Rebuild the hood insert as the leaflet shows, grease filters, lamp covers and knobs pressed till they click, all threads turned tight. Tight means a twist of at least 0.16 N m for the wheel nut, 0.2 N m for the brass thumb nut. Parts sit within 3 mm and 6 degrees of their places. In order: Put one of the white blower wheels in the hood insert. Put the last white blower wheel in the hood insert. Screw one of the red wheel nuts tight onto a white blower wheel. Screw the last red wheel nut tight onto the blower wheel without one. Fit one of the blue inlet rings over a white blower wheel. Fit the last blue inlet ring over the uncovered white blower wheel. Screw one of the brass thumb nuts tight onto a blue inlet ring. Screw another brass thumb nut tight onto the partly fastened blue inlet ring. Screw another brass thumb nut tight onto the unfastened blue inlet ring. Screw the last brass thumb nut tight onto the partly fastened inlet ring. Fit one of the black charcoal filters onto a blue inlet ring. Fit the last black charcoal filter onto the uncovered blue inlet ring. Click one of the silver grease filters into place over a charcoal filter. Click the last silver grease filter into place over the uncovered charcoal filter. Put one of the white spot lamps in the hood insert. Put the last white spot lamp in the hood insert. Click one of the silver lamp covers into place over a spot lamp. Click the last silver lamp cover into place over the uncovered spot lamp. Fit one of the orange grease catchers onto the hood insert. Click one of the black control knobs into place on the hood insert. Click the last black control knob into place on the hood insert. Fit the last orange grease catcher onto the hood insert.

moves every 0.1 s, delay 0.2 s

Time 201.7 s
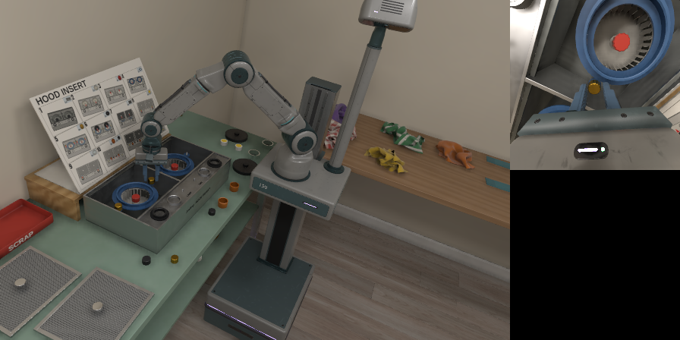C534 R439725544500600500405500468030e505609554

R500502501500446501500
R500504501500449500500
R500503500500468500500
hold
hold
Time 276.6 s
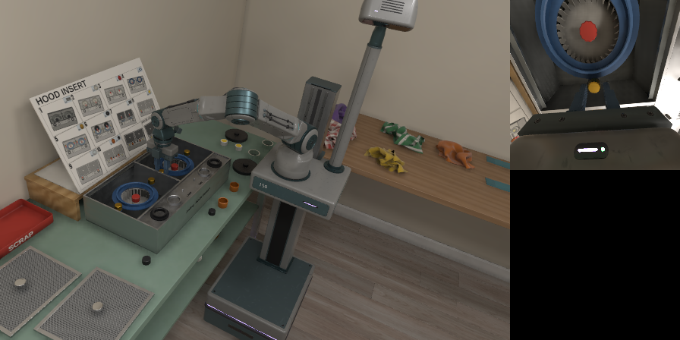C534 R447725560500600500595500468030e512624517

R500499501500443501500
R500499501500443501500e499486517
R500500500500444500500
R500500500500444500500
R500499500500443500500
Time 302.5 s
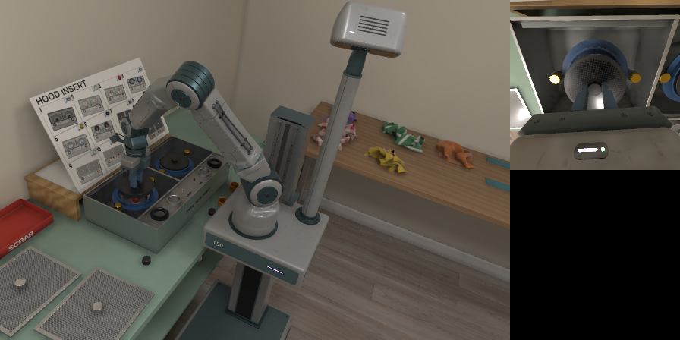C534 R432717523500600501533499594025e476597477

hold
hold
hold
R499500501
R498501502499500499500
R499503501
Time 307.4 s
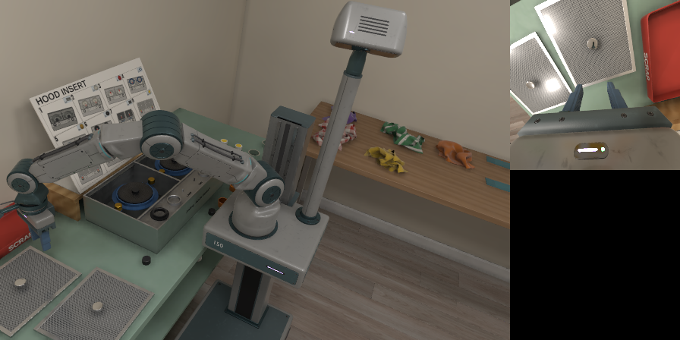C534 R382718438501600500416500555046e460627448

R489530481499492501500
R495525494
R498515500
hold
R500501500500500500500
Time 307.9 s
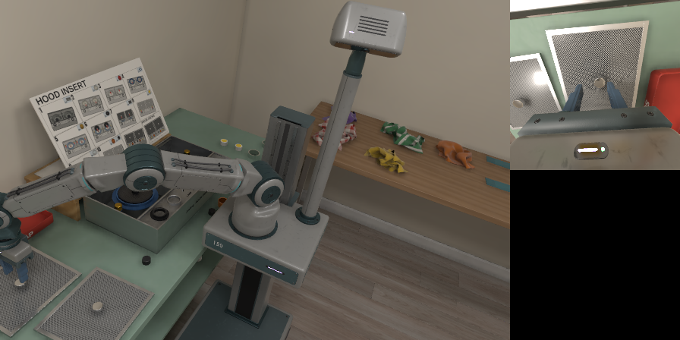C534 R375732425500600500408500540046e455643446

hold
R500500501
R499504503
R498510506
R498516508
R498517507
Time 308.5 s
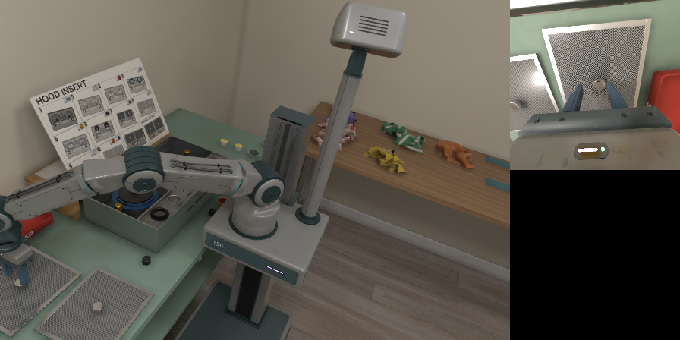C534 R375734426500600500408500540046e454643446

R498516504
R499513502
R500512501
R500510500
R500507500
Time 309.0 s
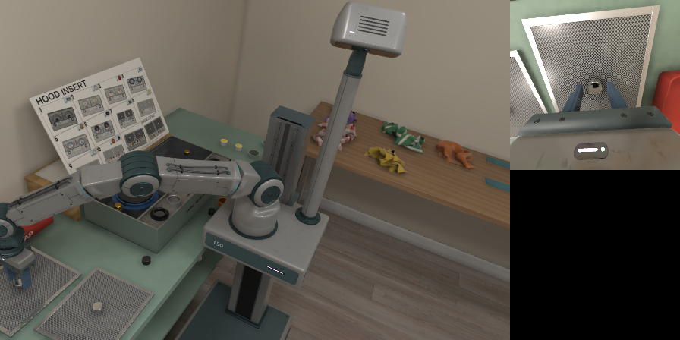C534 R373742429500600500408500540046e452649447

hold
hold
R500500500500500500460
R500500500500500500460
R500500500500500500466
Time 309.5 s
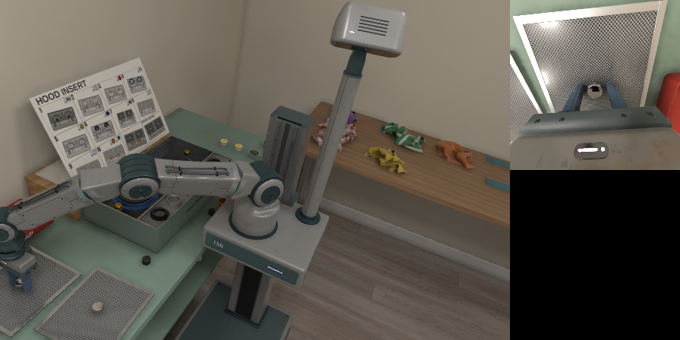C534 R373745429500600500408500540046e452650447

hold
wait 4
R501491500
R501480501
R503465504
R506454509
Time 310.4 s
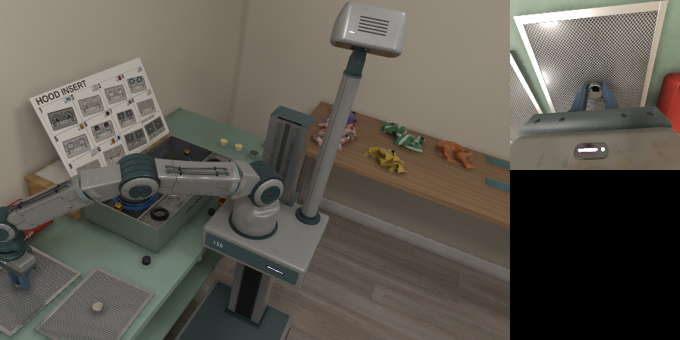C534 R374744429500600500408500540027e452649447

R511450516e515457505
R517452524e519453507
R523458533e522450512
R528464540e524451517
R531472547e525455520
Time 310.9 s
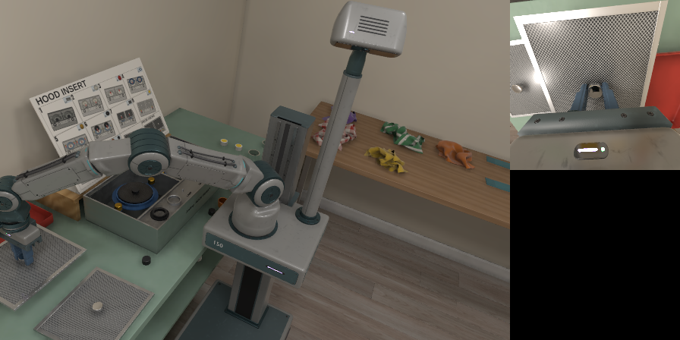C534 R379719437500600500408500540027e461624451

R534479550
R535485552
R536490553
R537495554
R537498554
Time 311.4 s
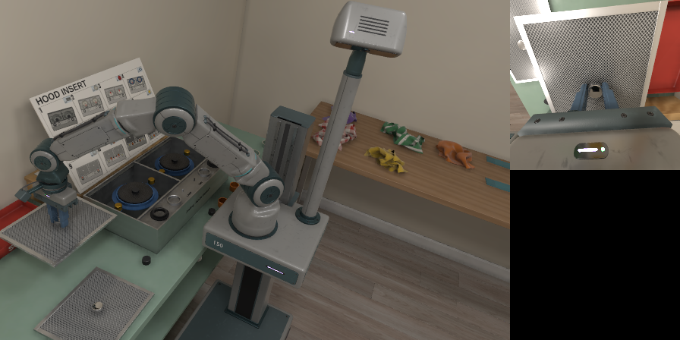C534 R397707463500600500408500540027e474602464

R536499554
R536500553
R536501553
R536502554
R536503553500499500500
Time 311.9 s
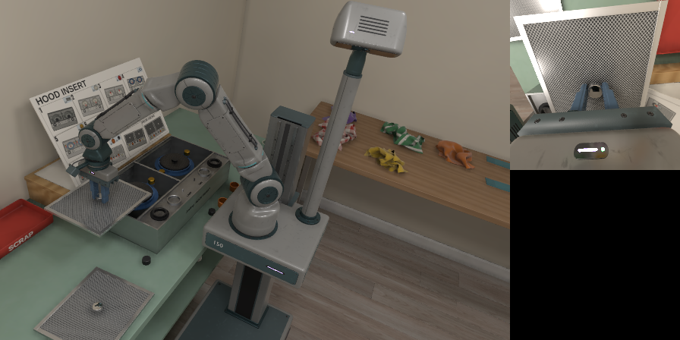C534 R415707489500600500408500540027e483593475

R534504549
R528507541
R521509531e499500510
R512512517e494503505
R505513506
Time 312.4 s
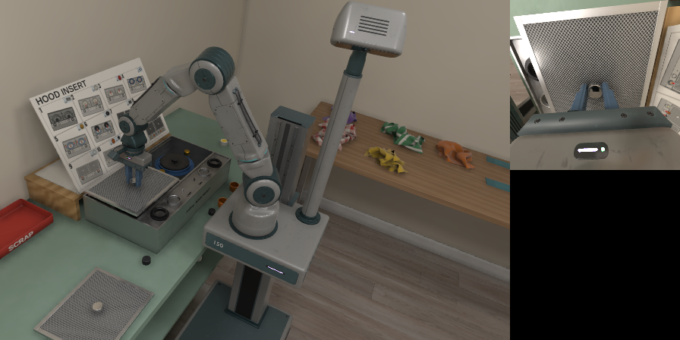C534 R434710517500600499408500539027e489588488

R501508501
R500502500
hold
hold
R493500502500501498500
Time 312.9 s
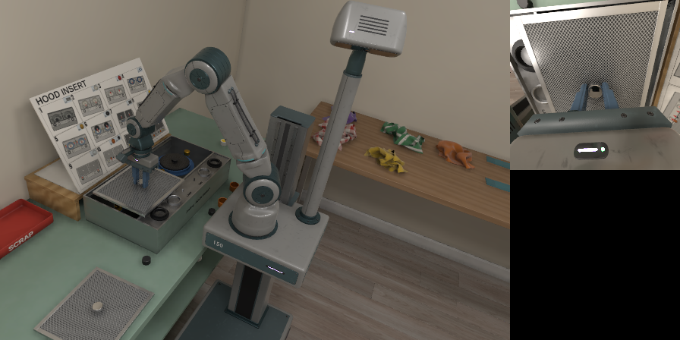C534 R436714520500600500408500539027e486590489

R488500504499501497500
R488503504499500497500
R491505503499500498500
R495506502
R497505501
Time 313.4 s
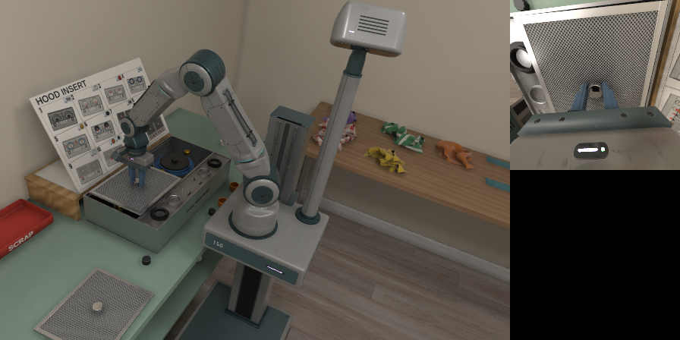C534 R433714521503600499408504540027e482592489

R498504501
R497501502
R498501501500500501500
R499502500501500502500
R500503500502500503500
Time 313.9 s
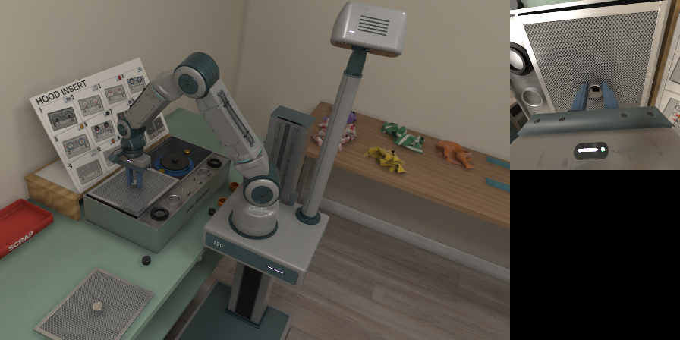C534 R431717522504600498408505540027e479595490

R500503500502500503500
R501503500
R501502500
R501502500
hold
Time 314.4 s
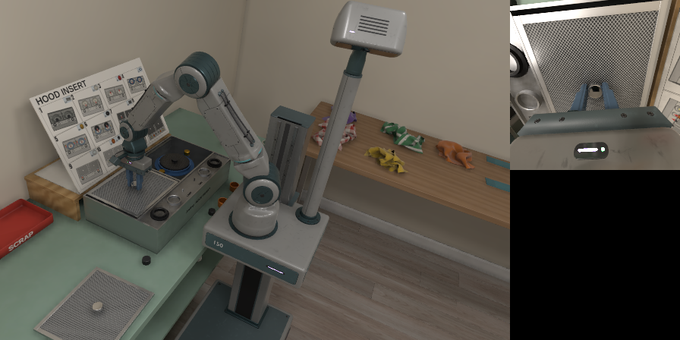C534 R431719522500600500408500540027e480594490

hold
R500503500
R500505500
R500507500
R500509500
R500510500
R500511500
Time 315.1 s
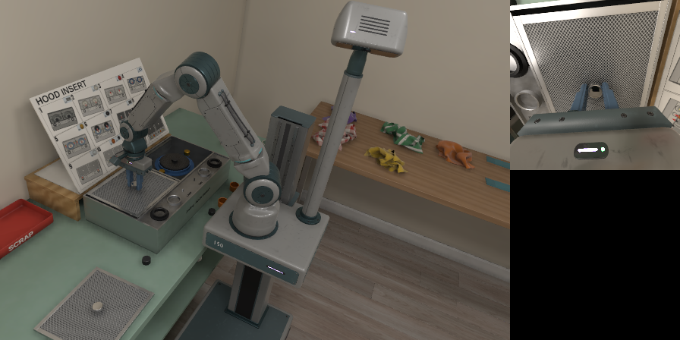C534 R431719522500600500408500539027e479594490

R499500501
R500500501
hold
hold
hold
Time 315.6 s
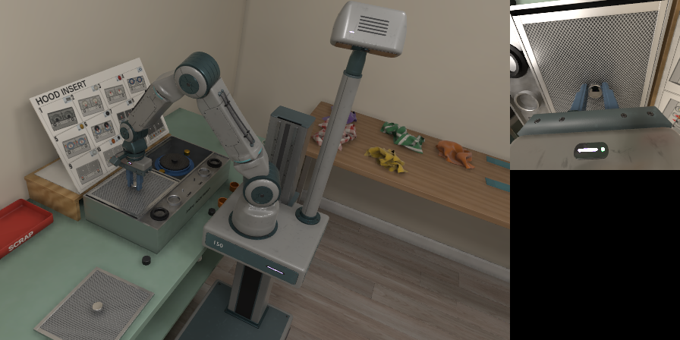C534 R431719522500600501408500539027e480594490

hold
R500498500
R501497500
hold
hold
R501499500
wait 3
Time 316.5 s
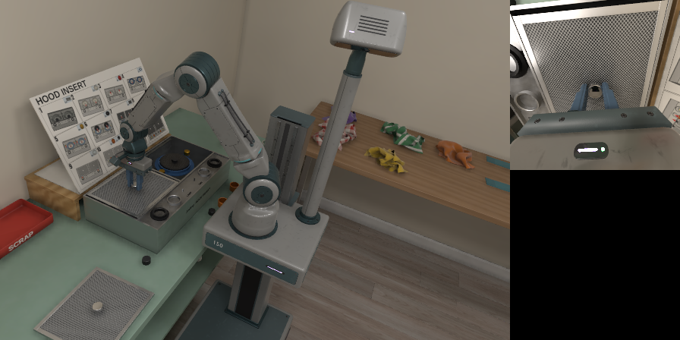C534 R431719522500600501408500539027e480594490

R500499500
hold
hold
hold
R500500500500500500512
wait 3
R501498500
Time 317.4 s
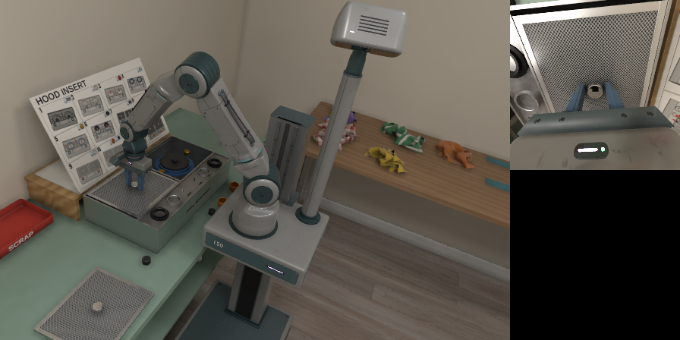C534 R431719522500600501408500539039e480594490

R501489500499500500500
R500481498
R500482489
R500487476500500500507
R500491459
R501493446
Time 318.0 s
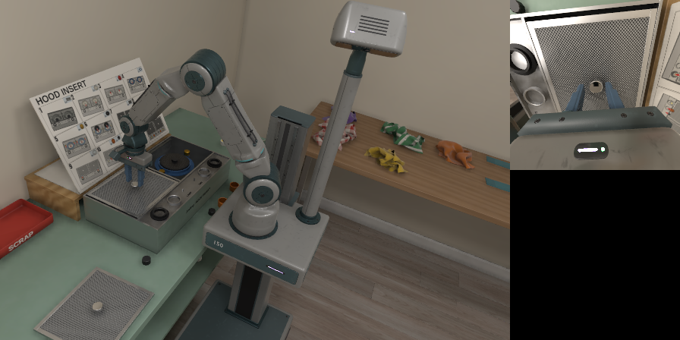C534 R431712519500600500408500540040e485590488

R501495437
R501497433500499500500
R501498432
R501499432500499499500
R501499432
